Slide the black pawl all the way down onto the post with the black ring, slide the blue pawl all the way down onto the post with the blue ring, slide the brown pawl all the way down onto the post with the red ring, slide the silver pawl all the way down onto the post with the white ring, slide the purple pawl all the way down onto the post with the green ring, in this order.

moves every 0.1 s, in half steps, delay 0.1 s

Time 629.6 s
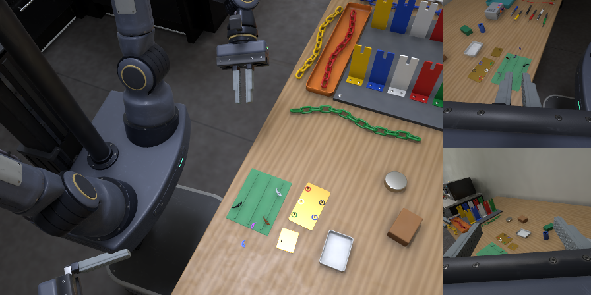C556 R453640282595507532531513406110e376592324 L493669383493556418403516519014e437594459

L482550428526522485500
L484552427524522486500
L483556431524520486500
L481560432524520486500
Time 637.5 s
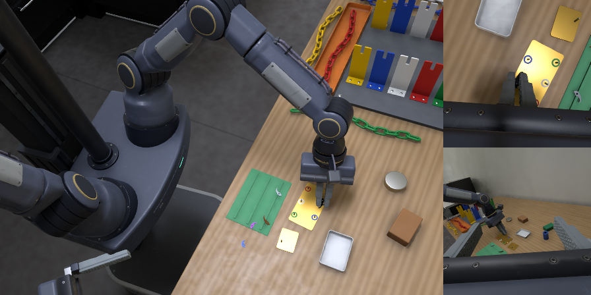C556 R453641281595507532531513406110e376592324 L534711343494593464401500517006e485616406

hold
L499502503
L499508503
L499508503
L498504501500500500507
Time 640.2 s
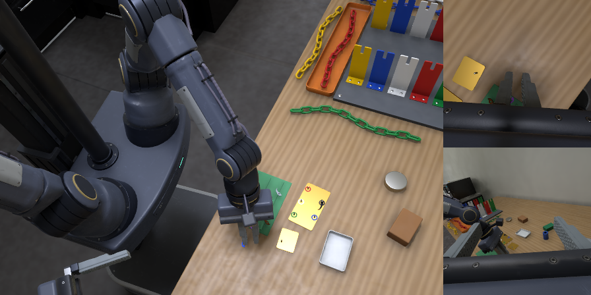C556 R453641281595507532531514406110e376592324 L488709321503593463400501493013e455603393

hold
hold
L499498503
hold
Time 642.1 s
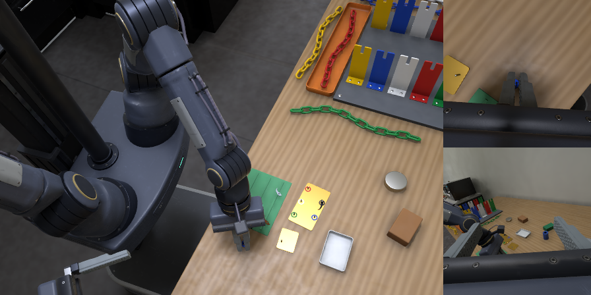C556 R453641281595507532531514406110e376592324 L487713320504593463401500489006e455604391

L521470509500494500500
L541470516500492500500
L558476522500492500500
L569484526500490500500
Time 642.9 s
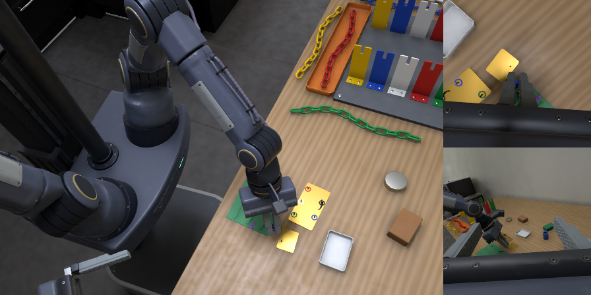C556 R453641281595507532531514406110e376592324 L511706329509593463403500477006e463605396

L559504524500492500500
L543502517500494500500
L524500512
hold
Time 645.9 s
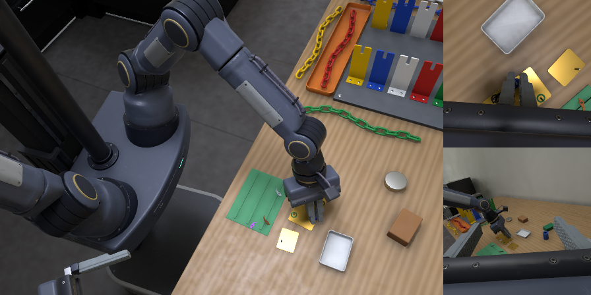C556 R453641281595507532531513406110e376592324 L530712335511593464404500472013e475612396

hold
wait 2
L499482503
L494466502500498500497
L477464501501490504500
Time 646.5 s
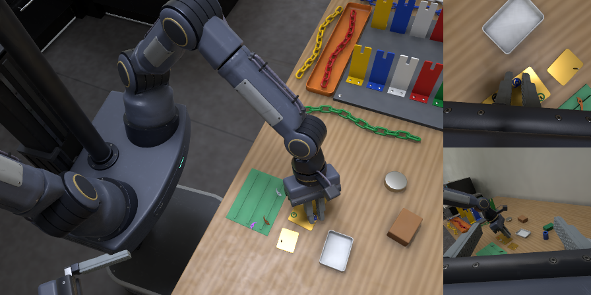C556 R453641281595507532531514406110e376592324 L529709335511593464404500472013e473610397

L454472499506480510500
L436482498512474513500
L428492499512472514500
L424502498512470514500
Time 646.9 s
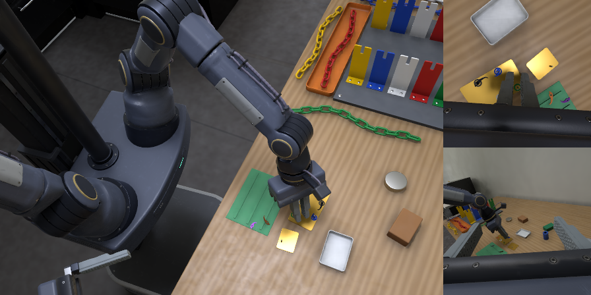C556 R453641281595507532531514406110e376592324 L515705334507596473412493452010e462606393

L426510499512470514500
L440518500510476513500
L458520502508482510500e470508469
L479514502504490505500e477508475
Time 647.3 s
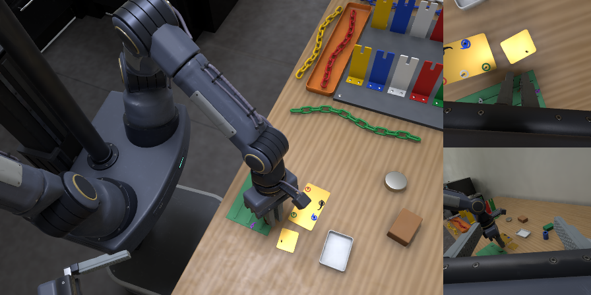C556 R453641281595507532531514406110e376592324 L504709333503598481422490438010e454606387

Le492502490
L499498503
L499498503500500500500
hold
L499500503
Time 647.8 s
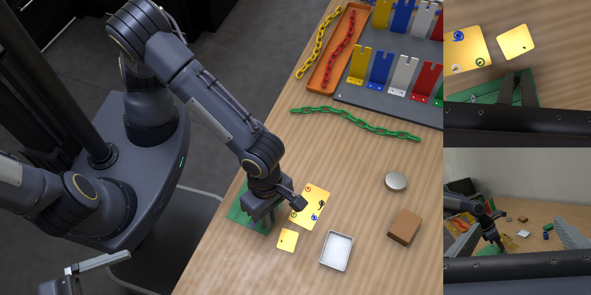C556 R453641281595507532531514406110e376592324 L504709333503598481423490437010e452607385

L496506501
L496512501e496506489
L496514501e492508486
L499510503e493506488
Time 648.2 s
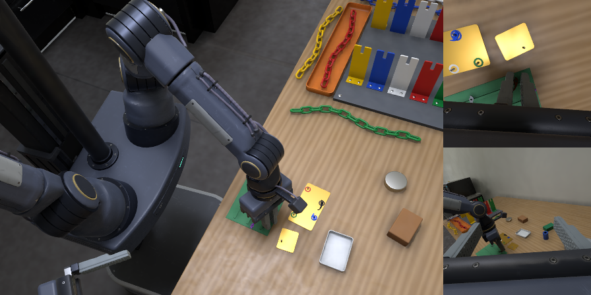C556 R453641281595507532531514406110e376592324 L503711333503598481423490437010e452608383

L499506503
L499504503
hold
L499500503
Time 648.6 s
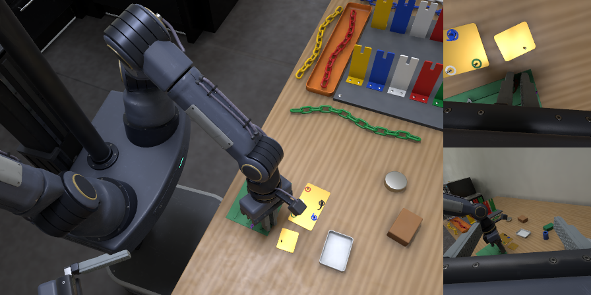C556 R453641281595507532531514406110e376592324 L503713333503598481423490437010e452608382

L499500503499500498497
hold
hold
hold
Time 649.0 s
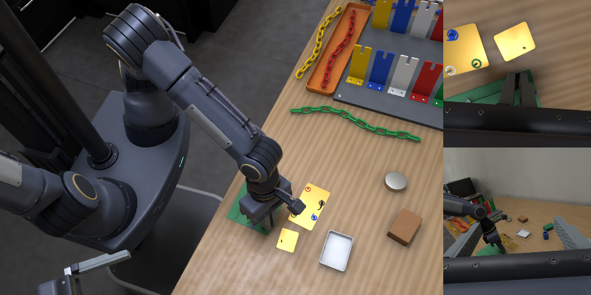C556 R453641281595507532531514406110e376592324 L503713333504598481423491437006e451608382

hold
hold
L499490503497504497500
R499498503 L502478506495508493500
L519468520494514490500
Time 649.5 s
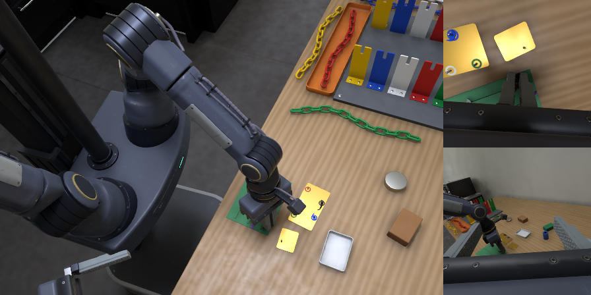C556 R453641281595507532531514406110e376592324 L503712333505598479421491439006e451607384

L539468538490518487500
L557478555488520486500
L565490564489522483500
L557500557490520485500
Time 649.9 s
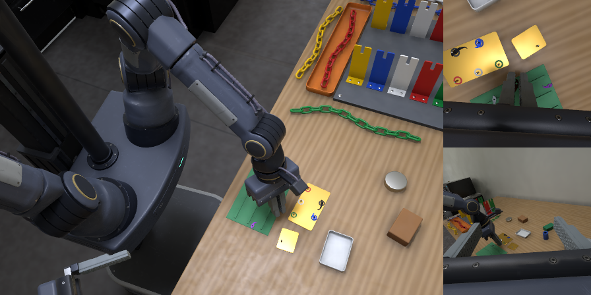C556 R453641281595507532531513406110e376592324 L515706344512595470412497453006e457602396

L541502542491514489500
L523502525494508491500
L506498510499502496500
hold
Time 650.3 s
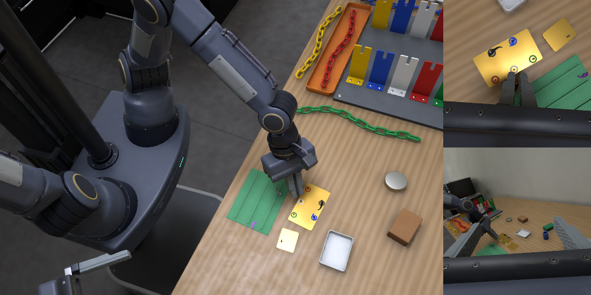C556 R453641281595507532531513406110e376592324 L520707349515593465409500460006e462601403

hold
L529502512
L553506524
L543508521
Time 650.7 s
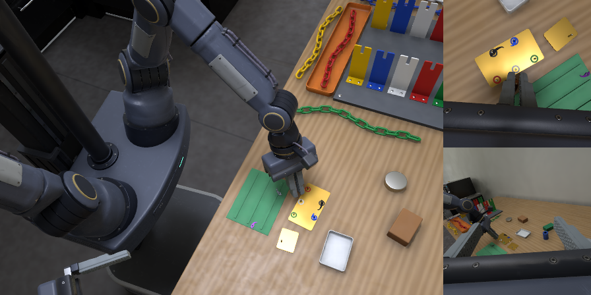C556 R453641281595507532531514406110e376592324 L526708352515593466409500459006e466603403

L519504510
L503504503
L499504503
L499504503
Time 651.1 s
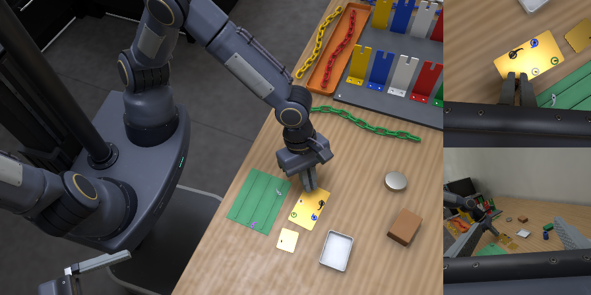C556 R453641281595507532531513406110e376592324 L529709353515593466409500459006e468604403

L499504503
L499504503
L498504501
L498504501
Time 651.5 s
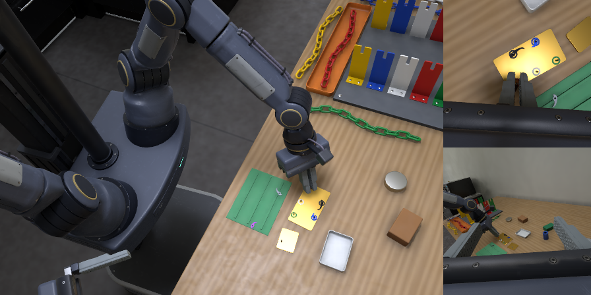C556 R453641281595507532531513406110e376592324 L529710353516593466409500459006e469604403

L498504501
hold
hold
hold
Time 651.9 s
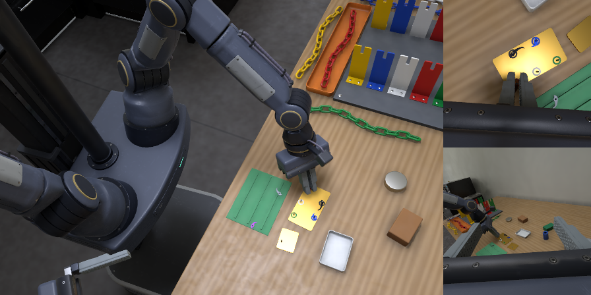C556 R453641281595507532531514406110e376592324 L529711353516593466409500459006e469605403

L499504503
L499508503
L499508503
L499504503500500500507
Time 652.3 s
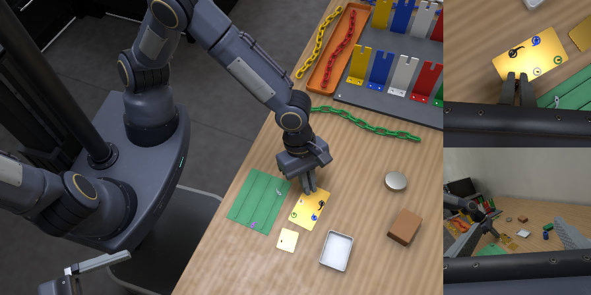C556 R453641281595507532531514406110e376592324 L529712353515593466409500459006e470605402

L499502503
hold
hold
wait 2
L498482501
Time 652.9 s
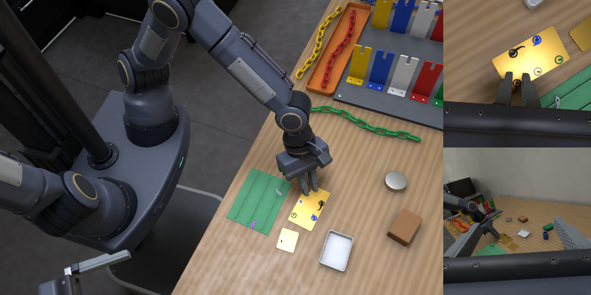C556 R453641281595507532531513406110e376592324 L529712353515593466409500459013e470605402

L492466501500498500497
L461460499500488500500
L427470495500478500500
L418494494500476500500
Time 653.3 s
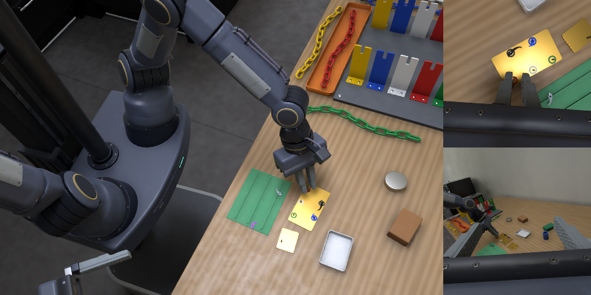C556 R453641281595507532531513406110e376592324 L523706352517593467411500454013e460600403

L434518496500480500500
L463520500500488500500
hold
hold
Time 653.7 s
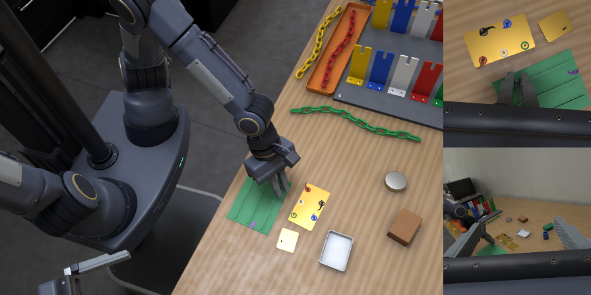C556 R453641281595507532531514406110e376592323 L512708351521593469418500443010e453599400

hold
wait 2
L496506501500502500500
L496514501
L496514501500502500500
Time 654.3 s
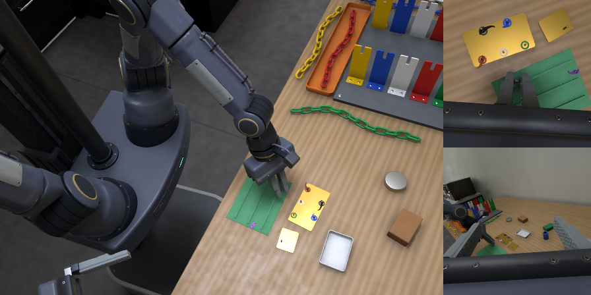C556 R453641281595507532531514406110e376592324 L511709351521593469417500444010e454599400

L499510503
L499508503
L499506503
hold
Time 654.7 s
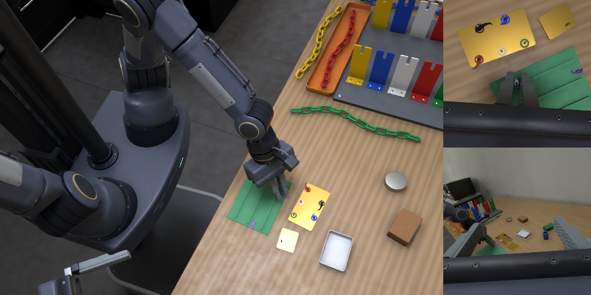C556 R453641281595507532531513406110e376592324 L511712351521593469417500445010e456600399

hold
L499502503500500500497
hold
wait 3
L499500503
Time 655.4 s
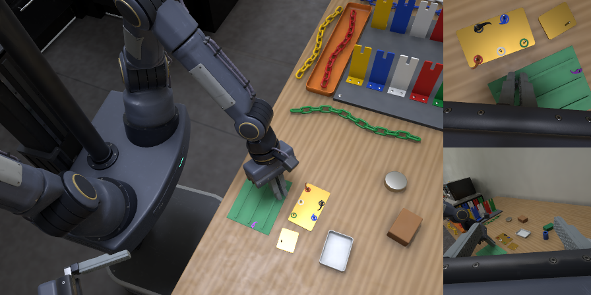C556 R453641281595507532531514406110e376592323 L511712351521593469417500445006e456600399

hold
hold
L499490503500504500500
L501480502500510500500
L513470499500518500500
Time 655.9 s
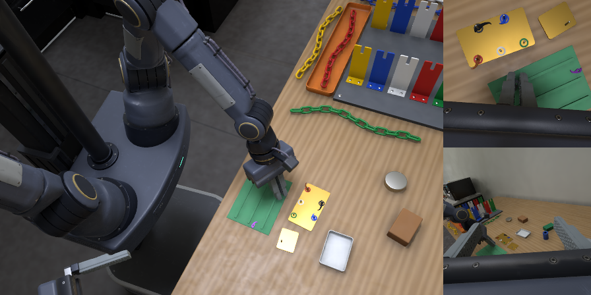C556 R453641281595507532531514406110e376592324 L511710351520593468415500448006e455599401

L525470498500526500500
L532484498500526500500
L530500499498522501500
L520504501
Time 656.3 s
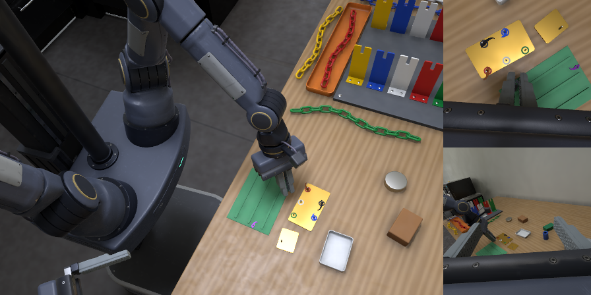C556 R453641281595507532531513406110e376592324 L517707350514593466408500462006e462600404

L507500501500504500500
hold
hold
L514500481
